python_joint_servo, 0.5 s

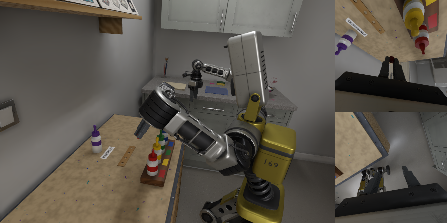R joints 129 59 -110 93 -69 103 -150, 432 -329 1067, 0 0 -100, 5 -100 0, 60. L joints 136 35 -117 113 -82 103 131, 416 237 1069, 24 53 -81, -92 40 -1, 12. Torso joints 351. Base. Camera -21 774 1481, 46 -79 -40, -85 -52 6
right.servo_j([2.247, 1.022, -1.921, 1.620, -1.213, 1.792, -2.620])
right.gripper.move(0.060)
left.servo_j([2.370, 0.615, -2.044, 1.970, -1.431, 1.802, 2.294])
left.gripper.move(0.012)
torso.move(0.351)
base.move(0.000, 0.000, 0.000)

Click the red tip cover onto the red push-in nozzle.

left.servo_j([2.518, 0.664, -2.075, 2.206, -1.249, 1.835, 2.532])
left.gripper.move(0.000)
